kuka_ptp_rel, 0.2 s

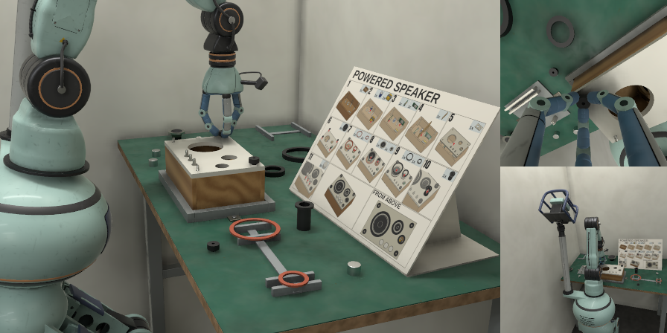R joints -7 2 129 -2 38 164, 322 45 110, 0 1 -100, -91 -42 0, 16, tips 0 -16 146, 14 7 145, -14 8 146. Torso joints 209. Base. Camera -87 -1248 481, 33 89 -32, 94 -34 0

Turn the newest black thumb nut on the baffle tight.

PTP_REL {A1 0.00, A2 0.00, A3 0.00, A4 0.02, A5 -0.01, A6 1.39}
GRIP(1.1)
SET_thumb({thumb_x 0.0, thumb_y -2.2, thumb_z 0.9})
SET_index({index_x 3.1, index_y 2.1, index_z 2.3})
SET_middle({middle_x -3.6, middle_y 0.9, middle_z 2.5})
